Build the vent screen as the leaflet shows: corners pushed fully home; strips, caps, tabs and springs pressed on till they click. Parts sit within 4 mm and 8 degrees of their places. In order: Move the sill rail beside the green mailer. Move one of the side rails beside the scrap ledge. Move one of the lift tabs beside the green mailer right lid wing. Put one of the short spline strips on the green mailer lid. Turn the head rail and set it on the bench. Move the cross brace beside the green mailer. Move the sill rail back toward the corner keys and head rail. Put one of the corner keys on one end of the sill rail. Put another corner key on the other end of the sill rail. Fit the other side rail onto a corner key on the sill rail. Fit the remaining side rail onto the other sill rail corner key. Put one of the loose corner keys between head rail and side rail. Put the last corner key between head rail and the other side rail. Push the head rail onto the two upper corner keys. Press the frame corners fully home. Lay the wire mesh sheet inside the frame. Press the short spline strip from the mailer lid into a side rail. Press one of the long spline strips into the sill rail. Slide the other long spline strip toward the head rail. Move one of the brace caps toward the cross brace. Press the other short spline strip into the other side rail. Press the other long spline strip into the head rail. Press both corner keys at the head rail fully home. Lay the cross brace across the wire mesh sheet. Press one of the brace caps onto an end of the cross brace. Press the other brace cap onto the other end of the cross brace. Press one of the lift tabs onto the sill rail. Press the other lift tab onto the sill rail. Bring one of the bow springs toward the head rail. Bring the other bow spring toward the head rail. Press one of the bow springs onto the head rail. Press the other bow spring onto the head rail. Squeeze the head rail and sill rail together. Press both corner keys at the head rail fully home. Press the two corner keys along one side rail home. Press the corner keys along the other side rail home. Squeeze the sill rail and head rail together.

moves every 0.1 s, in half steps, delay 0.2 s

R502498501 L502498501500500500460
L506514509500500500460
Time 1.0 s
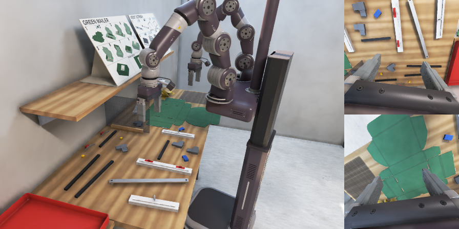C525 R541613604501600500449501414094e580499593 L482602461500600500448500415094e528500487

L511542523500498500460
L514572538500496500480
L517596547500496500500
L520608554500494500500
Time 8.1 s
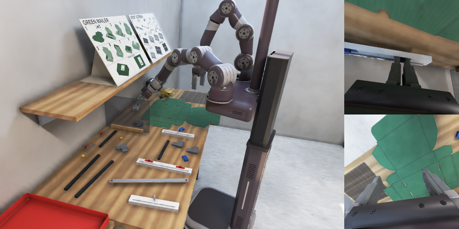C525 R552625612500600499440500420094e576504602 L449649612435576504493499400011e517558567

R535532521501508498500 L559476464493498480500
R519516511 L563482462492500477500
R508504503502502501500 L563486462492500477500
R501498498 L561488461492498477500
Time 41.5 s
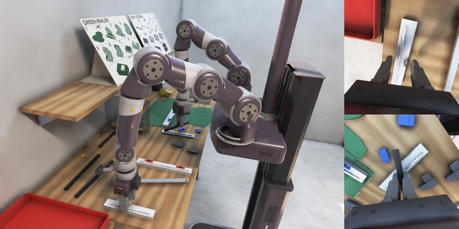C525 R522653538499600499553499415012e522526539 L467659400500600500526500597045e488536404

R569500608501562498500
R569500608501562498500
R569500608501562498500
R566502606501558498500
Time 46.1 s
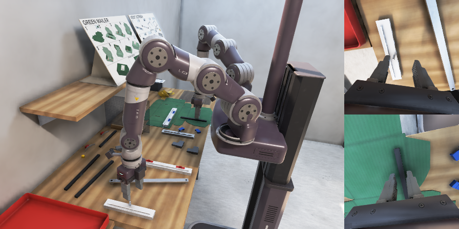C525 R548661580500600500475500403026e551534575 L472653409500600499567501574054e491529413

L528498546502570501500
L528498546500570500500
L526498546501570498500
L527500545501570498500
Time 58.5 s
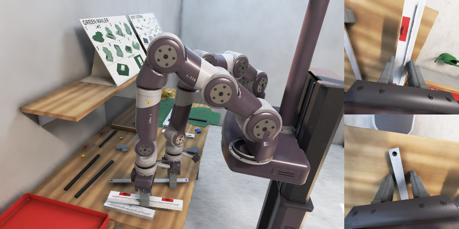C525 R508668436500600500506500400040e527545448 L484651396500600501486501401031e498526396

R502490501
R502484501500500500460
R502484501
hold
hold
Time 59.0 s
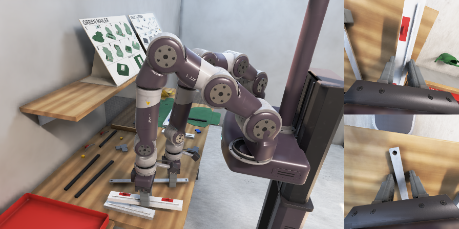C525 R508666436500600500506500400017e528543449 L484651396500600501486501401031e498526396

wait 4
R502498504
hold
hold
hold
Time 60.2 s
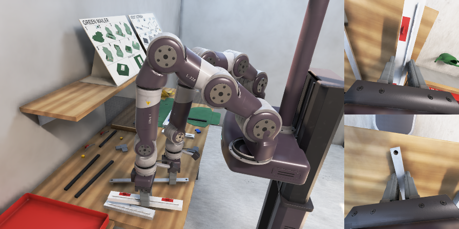C525 R508662436500600500506500400017e530537450 L484651396500600501486501401031e498526396

R512386524501508498500 L495480516500490500500
R520404550501518498500 L487468535500480500500
R533440584500530500500 L474478568500460500500
R541476610500538500500 L461496596500442500500
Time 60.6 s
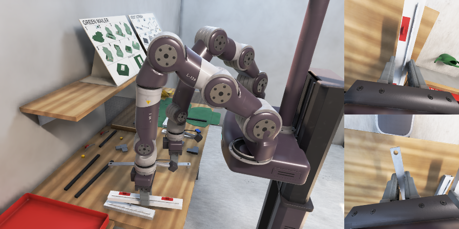C525 R509640439500600500502500400017e538519458 L483649398501600501491501400031e500523399

R545494620500542500500 L454506610500434500500
R547496622503542500500 L451508613500432500500
R546496619503542500500 L452510612502432501500
R548496620503544500500 L454510610502432501500
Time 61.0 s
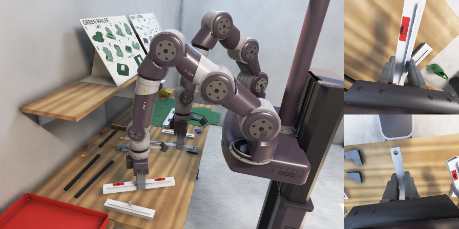C525 R517635461500600499476499403017e541512472 L474648417501600500531500405031e499527414

R548496620503544500500 L455510608502432501500
R547498622501544498500 L454510610499432502500
R545502620501542498500 L452510612499432502500
R544510615503540500500e521508585 L453514607500434503500e501536533
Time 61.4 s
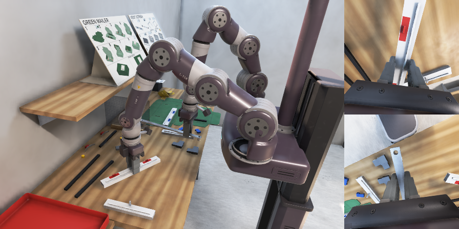C525 R526635485500600499447500415017e543509488 L465650440501600500572499431031e499536427

R536536586503530500500e499534569 L462528589500444503500e494572545
R523562549502518501500e461556553 L473544567500458503500
R509566519e449562535 L484554535502476501500
R499550504 L492546511
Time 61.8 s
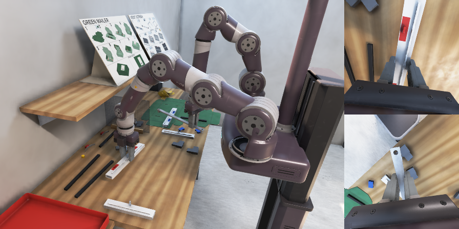C525 R534640505501600500428500430017e541515503 L456655460501600499595499468031e498550437

R501528498 L501530498
R504508498
hold
hold
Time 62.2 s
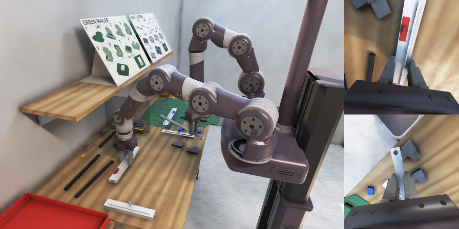C525 R534649506500600499427500431017e536522506 L454663463500600500597500474031e497556438

hold
hold
R500498497 L500498497
R498500496 L501498496
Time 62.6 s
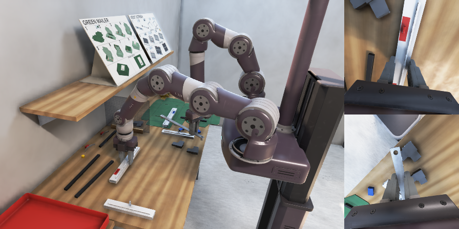C525 R534649506500600499427500432017e536522506 L455663463500600500597500474031e497557438

L501498496
hold
hold
hold
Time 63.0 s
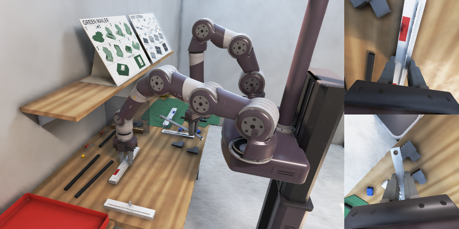C525 R534650506500600499427500432017e536522506 L454663463500600500597500474031e497557438

R493480512502508501500
R483468527502516501500
R474476543500522500500
R468492553500526500500e477498545 Le500504500
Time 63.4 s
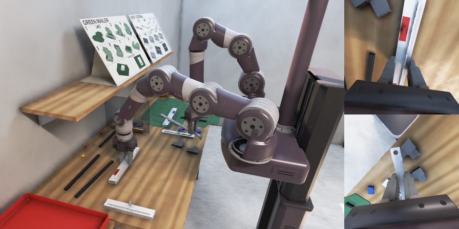C525 R532646509500600500423500436017e538519507 L454663463500600500597500474031e497557438

R466502559502530501500
R459510569502536501500e474514555 Le500504500
R450510585500544503500e488522556
R443510597500550503500
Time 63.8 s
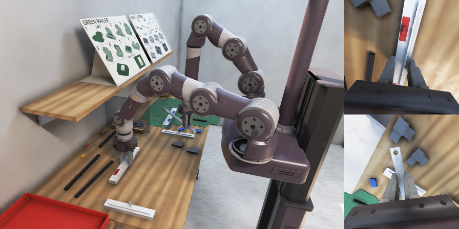C525 R524646521500600500411500454017e535520516 L454663463500600500597500474031e497557438

R441508603502552501500
R441508603503552500500
R440508602503552502500 L501498498
R436510600503552502500
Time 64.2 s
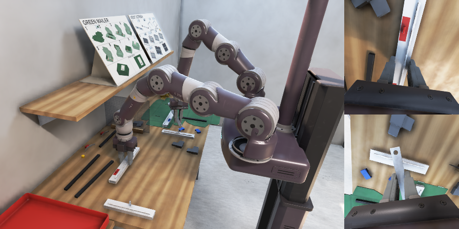C525 R512649542501600499401500489017e534527527 L454663463500600500597500474031e497556438

R435512598503548502500
R429518592504536501500
R424526583503522502500
R422526572
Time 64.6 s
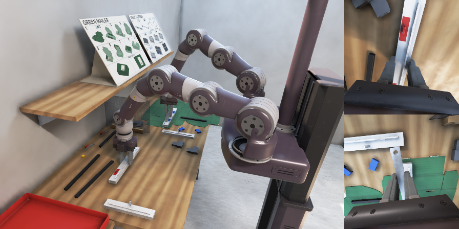C525 R498652562500600499402500522017e532539535 L454663463500600500597500474031e497556438

R426522563
R447522541
R474532518
R492530504
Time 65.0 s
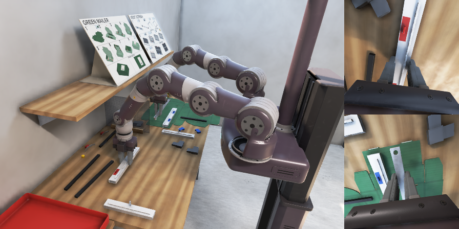C525 R484657575500600499403500526017e528559539 L454663463500600500597500474031e497556438

hold
hold
R502496497501500498500
hold
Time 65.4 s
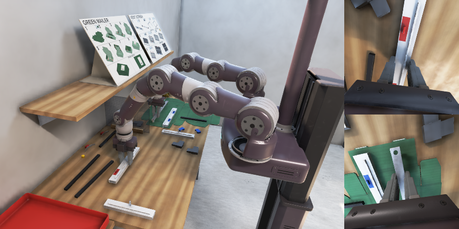C525 R483662576499600500403499525017e528564540 L454663463500600500597500474031e497556438

hold
R501496498
hold
R501498498
R501502498 L502502497
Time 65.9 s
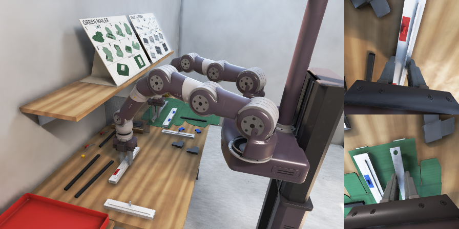C525 R483662576500600500403500526017e527565539 L454663463500600500597500474031e497556438

R502506497 L502508497
R502510497 L502510497
R502510497 L501510498
R502508497 L501508498
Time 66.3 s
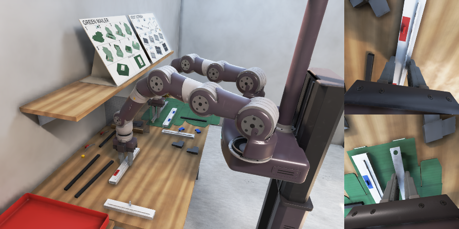C525 R483663576500600500403500526017e527566540 L454664463500600500597500474031e496558438

R501504498 L502508497
hold
hold
hold
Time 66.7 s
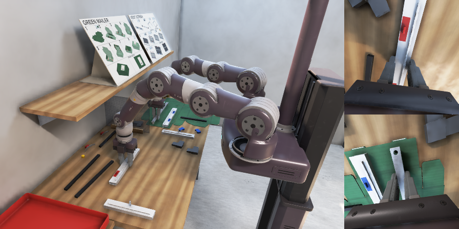C525 R483665576500600500403500525017e527568540 L454665463500600501597500474031e496558438

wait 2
R502496497
hold
R502496497
hold
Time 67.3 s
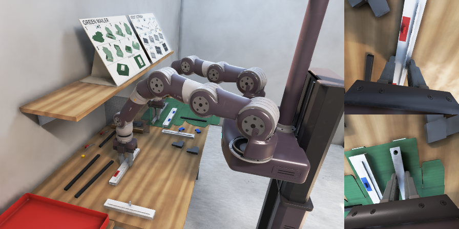C525 R483665576500600500403500526017e527568540 L454665463500600501597500474031e496559438

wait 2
R501500498
R501504498
R501508498
R500510497
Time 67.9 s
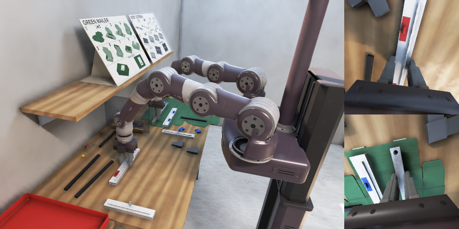C525 R483666576500600500403500525017e527568540 L454665463500600501597500474031e496559438

R501496498 L501498498500500500500
hold
hold
R504498495 L502498497
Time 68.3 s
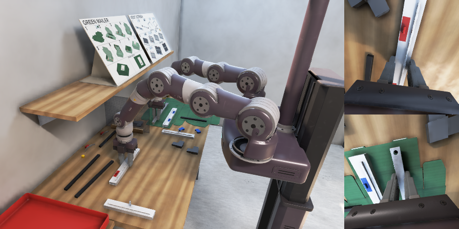C525 R483666576500600500403500525017e527569540 L454665463500600501597500474031e496558438

hold
hold
R502498497500500500514 L501498498500500500514
hold
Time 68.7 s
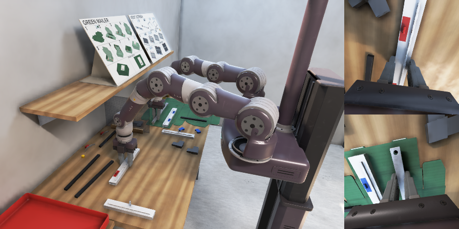C525 R483666576500600500403500526017e527568540 L454665463500600501597500474031e496558438

hold
hold
R501494498 L502496497
R501482498 L502484497
R502472497 L502472497
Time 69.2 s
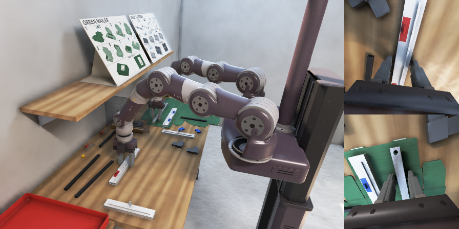C525 R483666576500600500403500526031e527568540 L454665463500600500597500474045e496558438

R502468497 L501470498
R502472497 L501474498
R502482497 L502484497
hold
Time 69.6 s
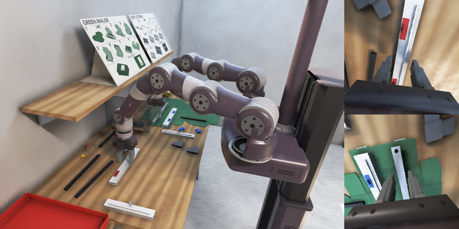C525 R483660576500600500403500526031e528563539 L454659463500600501597500474045e497554438

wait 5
L502498497
hold
hold
R509474502500500500523
R522454507
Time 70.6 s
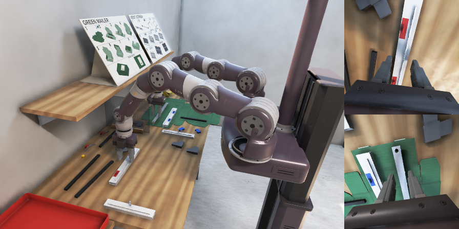C525 R483660576500600500403500526031e528563539 L454659463500600500597500474045e497553437

R556458522
R587478534
R593494539
R581504535
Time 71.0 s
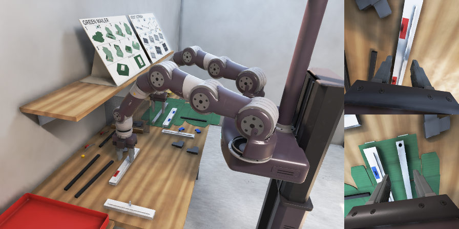C525 R491654579500600500403500526054e533552543 L454659463500600500597500474045e497553437

R556518522
R529526511
R512520501
hold
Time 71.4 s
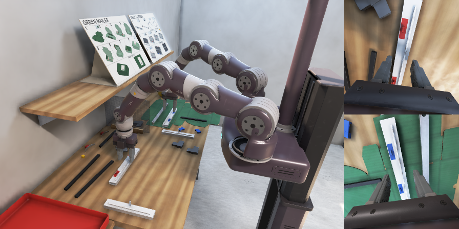C525 R505656586499600500403500525054e538551548 L454659463500600500597500474045e497553437

hold
hold
hold
R501518498
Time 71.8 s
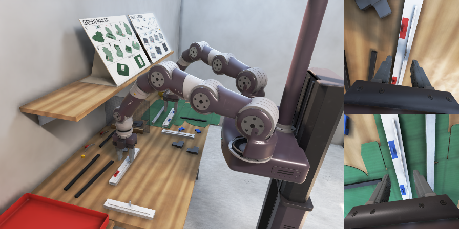C525 R505658586500600500403500525054e538552548 L454659463500600500597500474045e497553437

R500538497
R500542497501498498500
R500532497
R501516498
